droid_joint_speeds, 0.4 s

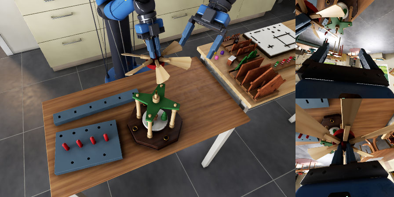R joints 9 -3 132 -4 -104 7, 455 -293 1015, 42 -14 -90, 32 95 0, 15. L joints -33 54 53 34 -82 -54, 610 -273 1110, 0 -66 -75, 100 0 0, 94. Torso joints 743. Base. Camera 836 -761 1512, -41 45 -79, 75 66 -1

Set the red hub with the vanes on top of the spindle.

[0.44, 0.62, -0.55, 0.33, -0.15, -0.61, 1.00, 0.00, 0.00, 0.01, 0.00, 0.00, 0.00, 0.00, 0.000, 0.000, 0.000, 0.000]
